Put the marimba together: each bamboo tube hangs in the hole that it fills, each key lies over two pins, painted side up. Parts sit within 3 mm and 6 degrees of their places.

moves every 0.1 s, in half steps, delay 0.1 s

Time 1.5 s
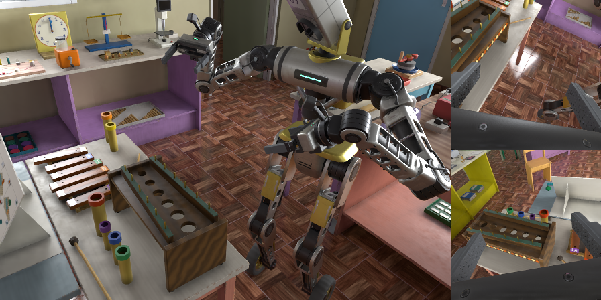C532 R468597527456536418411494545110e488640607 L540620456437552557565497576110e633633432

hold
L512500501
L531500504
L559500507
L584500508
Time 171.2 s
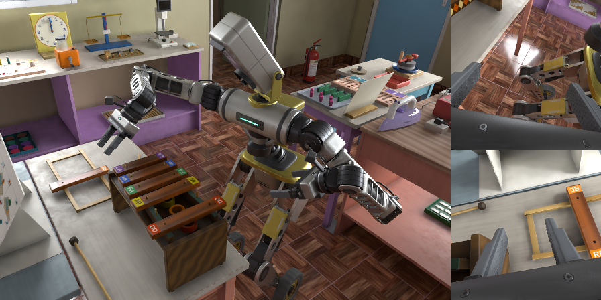C532 R402662503440567457441499581049e426636600 L549661462436552557565497576110e629681460

R423556542
R426562539498498500500
R430566537
R434570536
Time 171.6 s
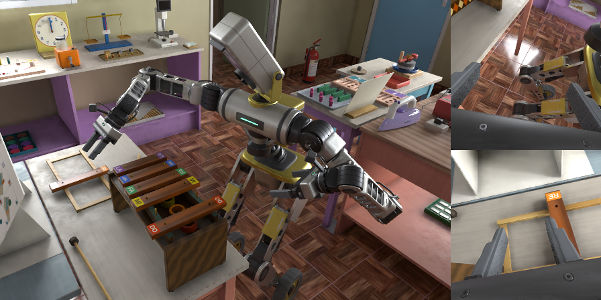C532 R385675512441567456440500580049e430641608 L549661462436552557565497576110e629681460

R441572531
R453572526
R470560518
R485542510
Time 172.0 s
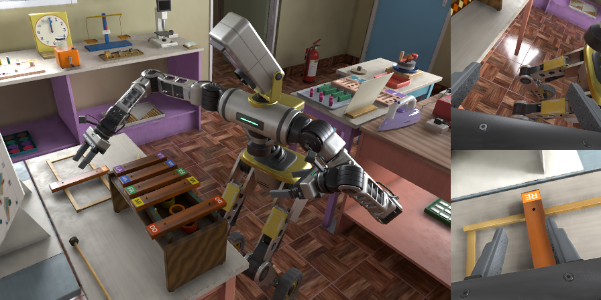C532 R374690518441567456440500580049e431643610 L549661462436552557565497576110e629681460

R496522502
R500508498500498500500
hold
hold
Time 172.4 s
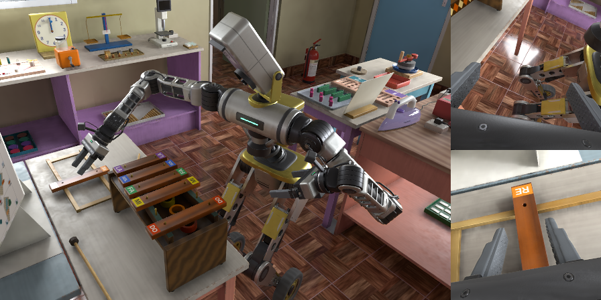C532 R373694519441567455439500580049e431644610 L549661462436552557565497576110e629680460

R502516502
R502532502500502500500
R500538502
R500532502
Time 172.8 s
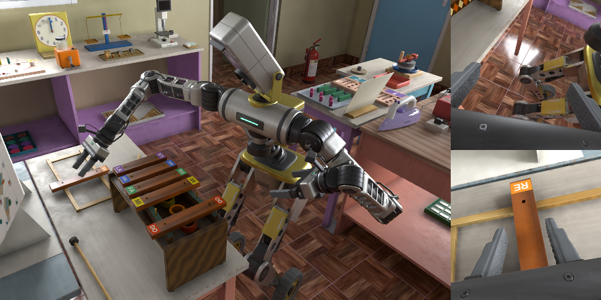C532 R373699519441567456440500580049e430644609 L549661462436552557565497576110e629680460

R500528502
R500524500
R500514500
hold
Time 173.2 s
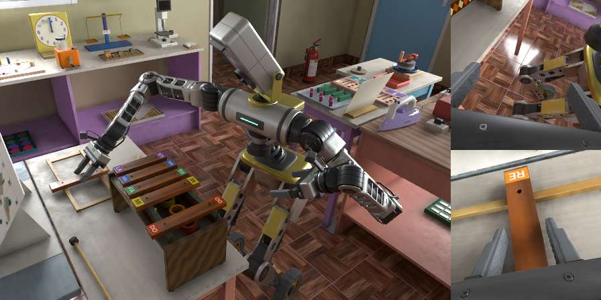C532 R373704519440567456440500580049e430645608 L549661462436552557565497576110e629680460

hold
hold
R500500500500500500460
R500500500500500500460
R500500500500500500462
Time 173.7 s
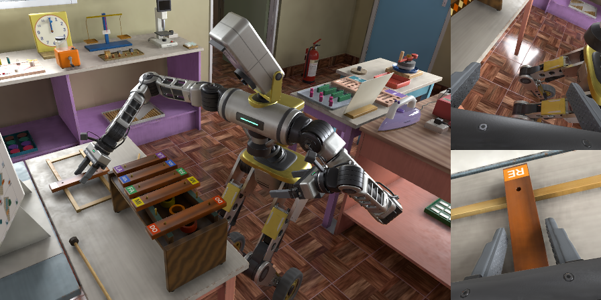C532 R373704519440567456440500580037e430645608 L549661462436552557565497576110e629680460

hold
R500490500
R500476500
R503452496
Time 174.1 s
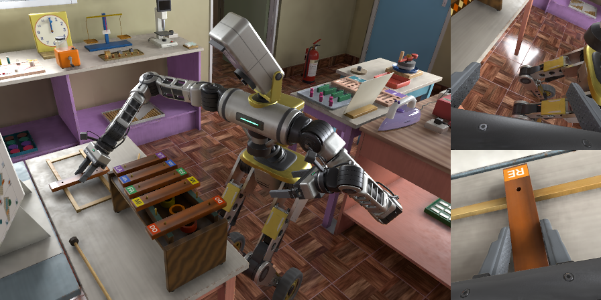C532 R373702519441567456440500580037e430645609 L548661462436552557565497576110e629680460

R509434491
R522420481
R540416467e495482491 Le500500500
R553416455e489478479
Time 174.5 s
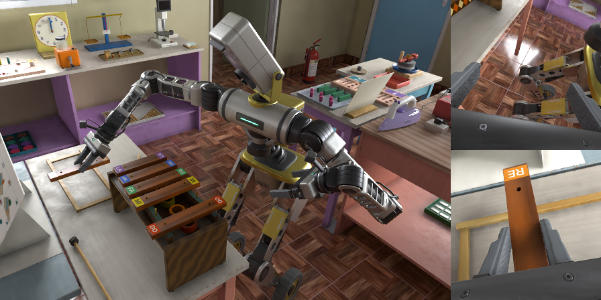C532 R378687516441567456440500580037e430642609 L548661462436552557565497576110e629680460

R558418450
R562424448
R564428446
R568432443
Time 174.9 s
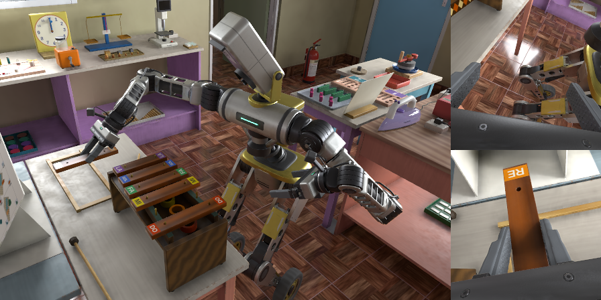C532 R391670505440567456440500580037e426638601 L549661462436552557565497576110e629680460

R569436441
R571440439500502500500e483460430
R575444438e488456421
R577450436e493458414
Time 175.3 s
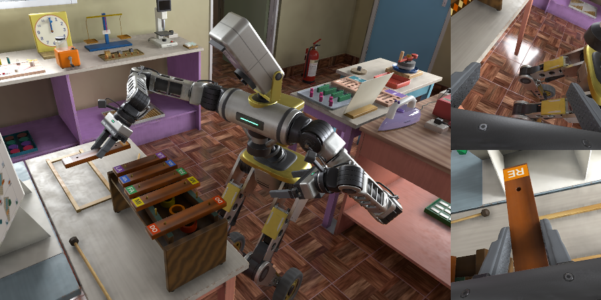C532 R406657492440567456441500581037e423630585 L549662462436552557565497576110e629681460

R578458434e499460411
R580464432e507460406
R582472431e514462404
R584478431498500500500
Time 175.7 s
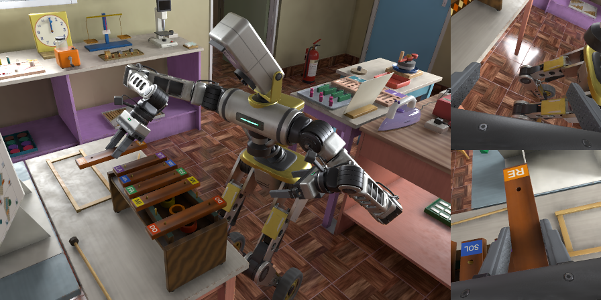C532 R423649478440567457441499581037e424622565 L549661462436552557565497576110e629680460

R584486431
R584492429
R584498429
R586500429500500500500
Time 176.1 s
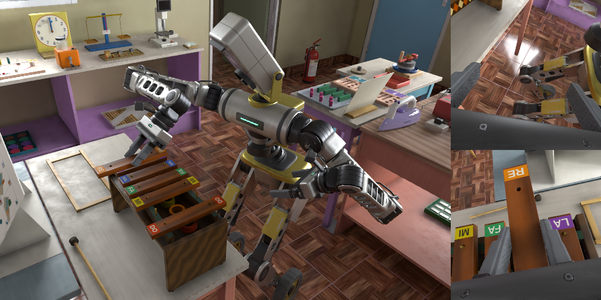C532 R442647463440567456441500581037e431617544 L549661462436552557565497576110e629680460

R586500429e559484408
R586502429e566486413
R586504429498500500500e571492419
R582508433
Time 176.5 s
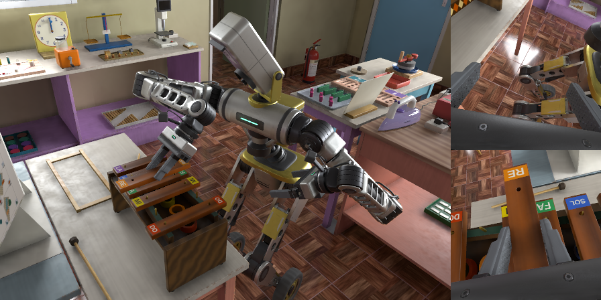C532 R460648447440567457442500581037e445614525 L549661462436552557565497576110e629680460

R575512438500500500500
R557520453
R531530474
R509526493
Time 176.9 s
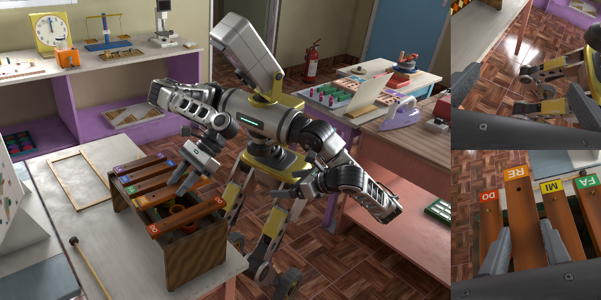C532 R472652437439567457442500581037e457617514 L549662462436552557565497576110e629680460

R500512500
hold
R500500500
hold
R500504500500502500500
R498510500
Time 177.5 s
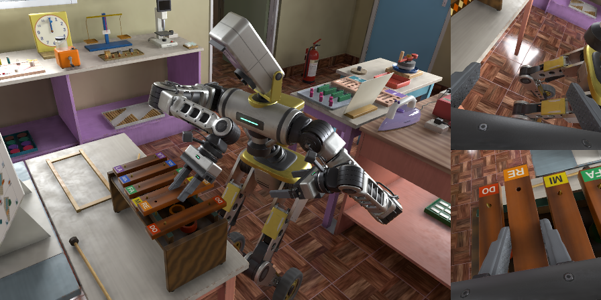C532 R472654437440567457442500581037e457618514 L549661462436552557565497576110e629680460

R498514500
R498516500
R500516500
R500518500
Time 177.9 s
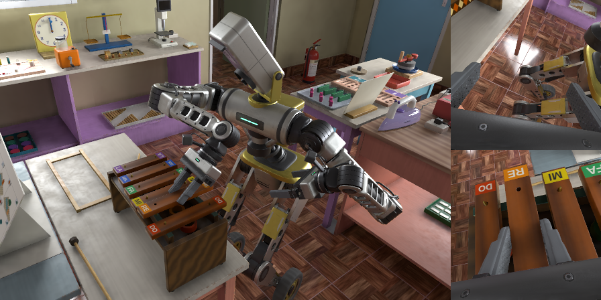C532 R472657437439567457442500582037e456619514 L549661462436552557565497576110e629680460

R500518500
R500520500
R500516500
hold
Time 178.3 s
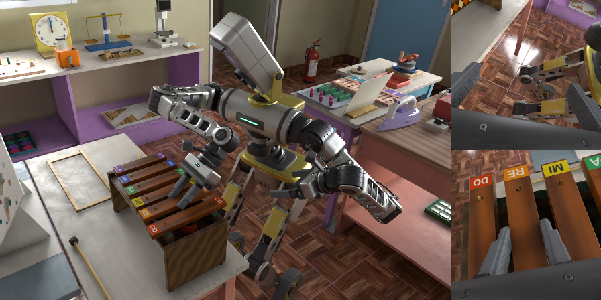C532 R472661437439567457442500582037e456621513 L549661462436552557565497576110e629680460

hold
R500502500500502500513
hold
R500502500500500500500
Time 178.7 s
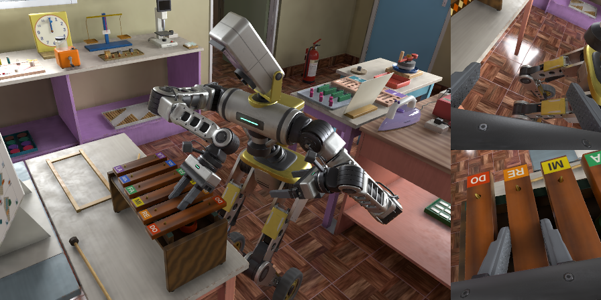C532 R472662437439567458443500582050e456621513 L549661462436552557565497576110e629680460

hold
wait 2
R500480500
R500460500
R500434502
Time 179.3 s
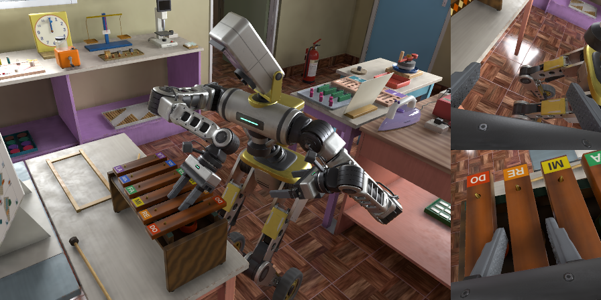C532 R472659437439567458443500582050e456619514 L549661462436552557565497576110e629680460

R501420508
R502410516
R502416520
R502434520
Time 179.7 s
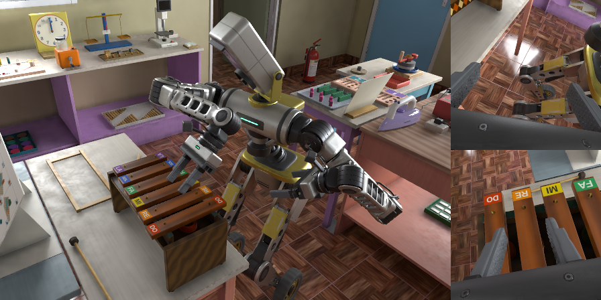C532 R472642439439567458443500582050e458611517 L549661462436552557565497576110e629680460

R502456516e506468515
R501478508e505476511
hold
hold
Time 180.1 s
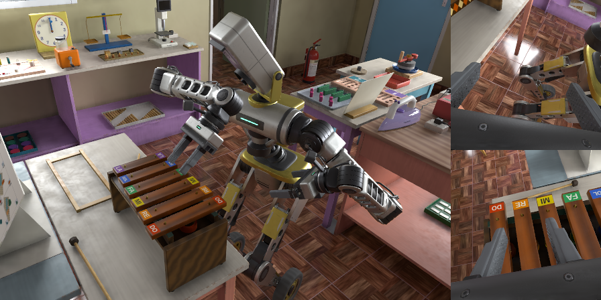C532 R473634442439567458443500582050e459606519 L549661462436552557565497576110e629680460

hold
hold
hold
hold
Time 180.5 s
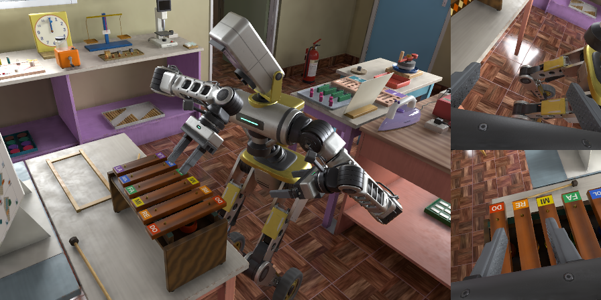C532 R473634442439567458443500582050e458606519 L549661462436552557565497576110e629680460

hold
hold
hold
hold
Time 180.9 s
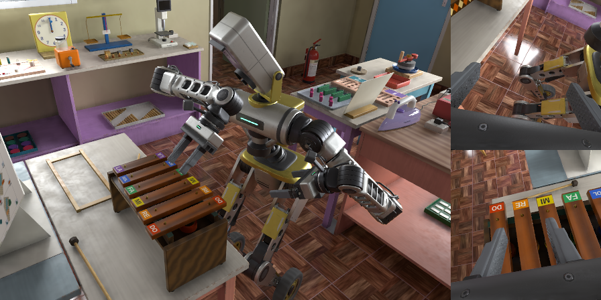C532 R473634442439567458443500582050e459607519 L549661462436552557565497576110e629680460

done
